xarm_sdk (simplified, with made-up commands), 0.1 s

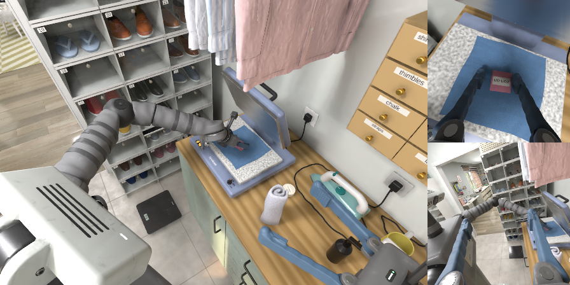R 292 -225 1376, 25 96 -7, 96 -26 -11, 124. L 747 123 906, 63 -12 -76, -19 -98 0, 61. Camera 71 -229 1755, 53 40 -75, 58 -82 -2
right.set_servo_cartesian([292.5, -224.9, 1375.9, -121.8, -82.5, 16.9])
right.set_gripper_position(850)
left.set_servo_cartesian([747.3, 123.1, 906.3, -179.8, -40.2, -11.2])
left.set_gripper_position(419)

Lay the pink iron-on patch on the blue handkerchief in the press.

right.set_servo_cartesian([298.1, -223.5, 1376.1, -125.3, -81.6, 19.9])
left.set_servo_cartesian([747.1, 123.4, 911.7, -179.7, -40.2, -11.2])
left.set_gripper_position(420)
